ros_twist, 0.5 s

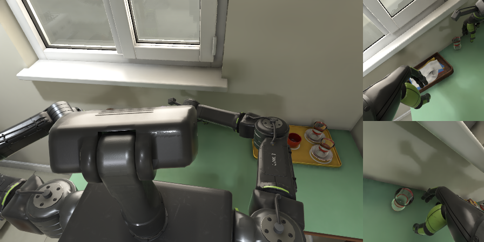R 592 -19 70, 3 5 -100, 91 -42 0, 67, tips 15 6 124, 24 88 125, 7 88 125, -10 40 66, -22 40 59. L 409 318 180, 2 -12 -99, -100 5 -2, 21, tips 15 -29 124, 23 -65 126, 7 -65 125, -10 -40 66, -21 -39 60. Base. Camera -108 -97 819, 68 16 -71, 17 -98 -5

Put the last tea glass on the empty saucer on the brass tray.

right_twist: {linear: {x: 0.018, y: 0.036, z: -0.002}, angular: {x: 0.00, y: 0.00, z: 0.00}}
right_gripper: {position: 0.067}
right_thumb: {thumb_x: 0.000, thumb_y: 0.000, thumb_z: 0.000}
right_index: {index_x: 0.000, index_y: 0.000, index_z: 0.000}
right_middle: {middle_x: 0.000, middle_y: 0.000, middle_z: 0.000}
right_ring: {ring_x: 0.000, ring_y: 0.000, ring_z: 0.000}
right_little: {little_x: 0.000, little_y: 0.000, little_z: 0.000}
left_twist: {linear: {x: 0.000, y: 0.001, z: 0.000}, angular: {x: 0.00, y: 0.00, z: 0.00}}
left_gripper: {position: 0.021}
left_thumb: {thumb_x: 0.000, thumb_y: 0.000, thumb_z: 0.000}
left_index: {index_x: 0.000, index_y: 0.000, index_z: 0.000}
left_middle: {middle_x: 0.000, middle_y: 0.000, middle_z: 0.000}
left_ring: {ring_x: 0.000, ring_y: 0.000, ring_z: 0.000}
left_little: {little_x: 0.000, little_y: 0.000, little_z: 0.000}
cmd_vel: {linear: {x: 0.000, y: 0.000}, angular: {z: 0.000}}
